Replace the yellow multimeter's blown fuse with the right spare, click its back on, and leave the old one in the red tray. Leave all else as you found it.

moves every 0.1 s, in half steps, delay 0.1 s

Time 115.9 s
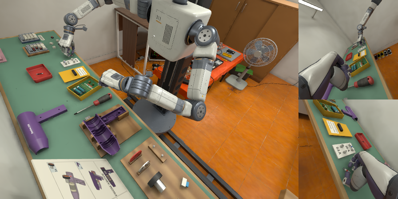C547 R386648473500600500480500402007t518532606i518562608m506543574r490540566l478539560e438569554 L469615373459587528572550451000t521456581i518452624m506456574r490459566l478461560e573627359

R500510500
hold
hold
Rt499505500i500496501
hold
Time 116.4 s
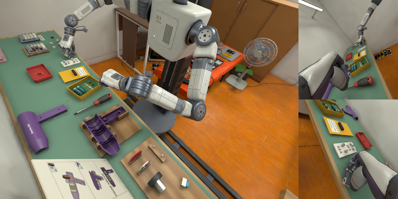C547 R386650473500600500480500402006t518532606i518562607m506543574r490540566l478539560e437569553 L469615373459587528572550451000t521456581i518452624m506456574r490459566l478461560e573627359

Rt500504500i500496500
Rt500502500i500495500
R500504502
Rt500501500i500496500
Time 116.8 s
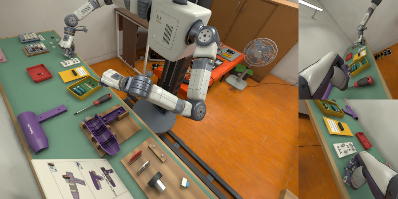C547 R386650473500600500480500402000t517537606i519557607m506543574r490540566l478539560e437569553 L469615373459587528572550451000t521456581i518452624m506456574r490459566l478461560e573627359

Rt500496500i500496500
Ri500496500
Rt500500499i500499500
Rt500504499i500499499m500500498r500500498l501501498
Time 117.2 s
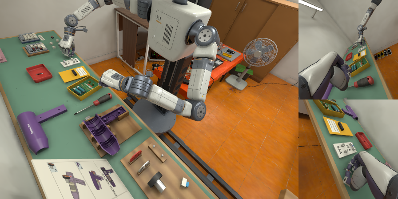C547 R386650473500600500480500402000t517534606i519553607m507543574r490540566l478539560e437569553 L469615373459587528572550451000t521456581i518452624m506456574r490459566l478461560e573627359

Rt501505499m500500497r500500497
Rt501504499i501498499m500500497l501500497
Ri500498499m500500497r500500497l500500497
Rm500500497r500500497
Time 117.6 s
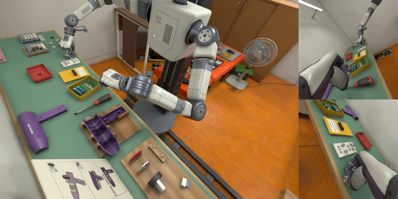C547 R386650473500600500480500402000t518537606i519553607m507544571r490540563l479539557e437569553 L469615373459587528572550451000t521456581i518452624m506456574r490459566l478461560e573627359

Rt500503499m500500497r500500497l500500498
Rm500500497r500500497l501501498
R500498500
R500492500m500500497r500501498l500501498
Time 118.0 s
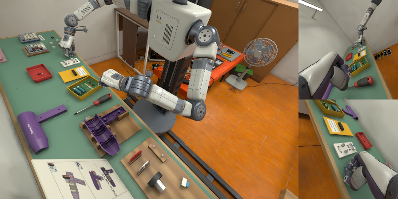C547 R386650473500600500480500402000t518537606i519553607m507544567r490540560l479540554e437569553 L469615373459587528572550451000t521456581i518452624m506456574r490459566l478461560e573627359

R500484500
R500476500i501496499m500501498l500501498
R500466500500502498500r499501499
R500452500502504498500
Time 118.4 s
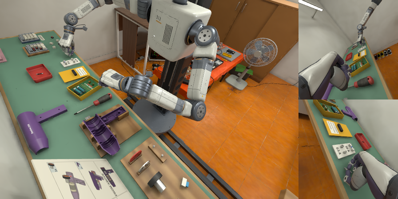C547 R386647473500600500480500402000t518537606i519553608m507544564r490541558l479541552e438569554 L469615373459587528572550451000t521456581i518452624m506456574r490459566l478461560e573627359

R503430492504506497500
R513410480508508497500
R532416455510510497500
R552446428510512497500
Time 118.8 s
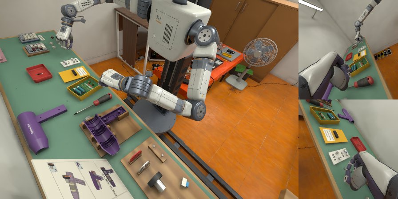C547 R387633471502600503475503403000t518537606i519553608m507545564r490542557l479542552e440567556 L469615373459587528572550451000t521456581i518452624m506456574r490459566l478461560e573627359

R569478403511512494500t500504498i500496497e468486458 Le498500500
R574494396511514494500e457484444
R574500396511514494500e454482432
R576502396510514497500e452484420
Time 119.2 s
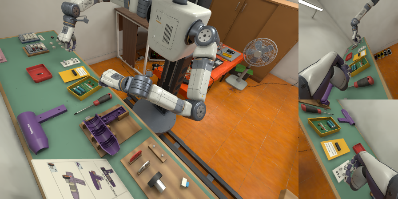C547 R400628454505599510467511406000t518537606i519553608m507545564r490542557l479542552e435565549 L469615373459587528572550451000t521456581i518452624m506456574r490459566l478461560e573627359

R576502396509514495500
R576500396509514495500
R576500396509514495500
R576500396510514497500e464480380
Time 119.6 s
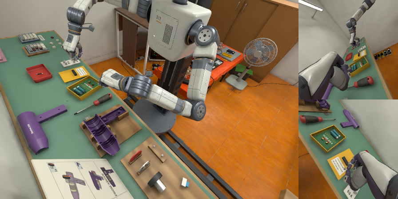C547 R415628434509598516460518410000t518537606i519553608m507545564r490542557l479542552e426562533 L469615373459587528572550451000t521456581i518452624m506456574r490459566l478461560e573627359

R576500398510514497500
R576500396509514495500
R571510403509514495500
R564532410511514494500
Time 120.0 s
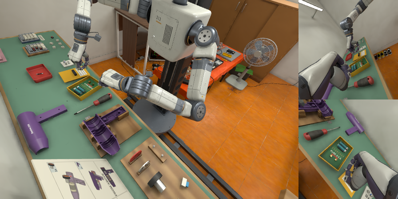C547 R430628415513597521452525416000t518537606i519553608m507545564r490542557l479542552e420559509 L469615373459587528572550451000t521456581i518452624m506456574r490459566l478461560e572628359

R547550435510512497500
R525560464506510497500e503522439
R507548491502506498500e502518473
R498528502t500503499
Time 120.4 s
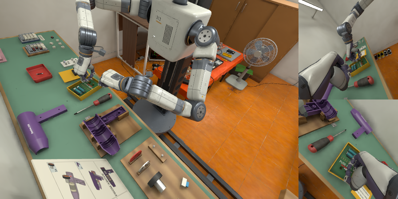C547 R438636404517595526447531421000t518537606i519553608m507545564r490542557l479542552e420562490 L469615373459587528572550451000t521456581i518452624m506456574r490459566l478461560e572628359

R498508502500500500500
hold
hold
R500500500
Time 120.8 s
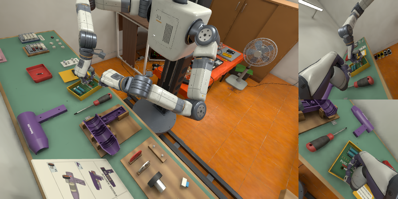C547 R438639404518595526447532422000t518537606i519553608m507545564r490542557l479542552e420563489 L469615373459587528572550451000t521456581i518452624m506456574r490459566l478461560e573627359

hold
R500504502
R498512502
R498518502
R498520500
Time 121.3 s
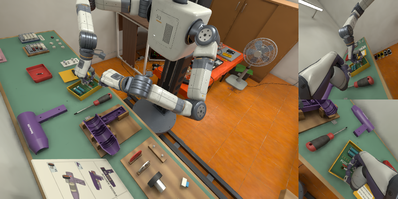C547 R438641404518595526447532422000t518537606i519553608m507545564r490542557l479542552e420564489 L469615373459587528572550451000t521456581i518452624m506456574r490459566l478461560e573627359

R500516500500502500500
R500514500
R500508500
hold
